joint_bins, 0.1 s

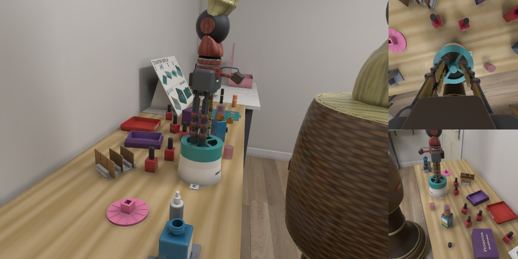R joints -12 9 43 109 0 17 0, 435 84 133, 1 0 -100, 21 -98 0, 47. Torso joints 359. Base. Camera 94 646 382, 52 -78 -34, -82 -57 7

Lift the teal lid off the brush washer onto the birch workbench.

128 128 128 128 128 128 128 15 128 128 128 128
